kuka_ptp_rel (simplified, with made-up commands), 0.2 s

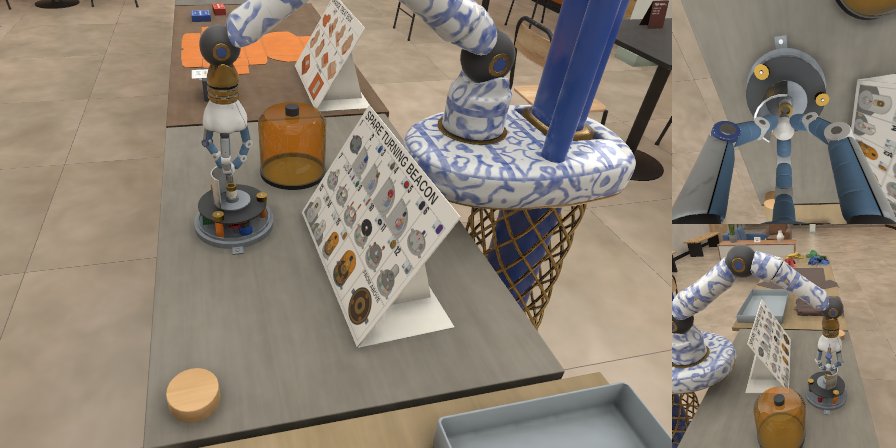R joints -2 47 -1 78 0 53 -143, 623 13 158, 3 -1 -100, -81 59 -2, 19, tips 0 -17 146, 14 8 147, -17 10 146. Torso joints 583. Base. Camera 633 984 722, -20 -77 -60, -97 22 4

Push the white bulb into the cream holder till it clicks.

PTP_REL {A1 0.13, A2 0.09, A3 0.02, A4 0.30, A5 -0.01, A6 -0.39, A7 -0.11}
GRIP(4.1)
